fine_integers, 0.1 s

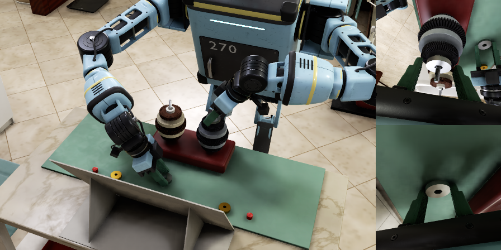R 542 -81 884, -18 46 -87, -94 -34 1, 40. L 407 21 1036, -12 -50 -86, 97 -24 1, 54. Camera 1331 299 1819, -71 -28 -65, -36 93 0
54187,-8139,88372,-22822,16062,6099,3963,40715,2054,103612,21675,16874,-5845,5367

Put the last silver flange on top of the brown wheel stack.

54142,-8158,90122,-22816,16070,6114,2965,40929,2660,104627,21461,17399,-5505,5367
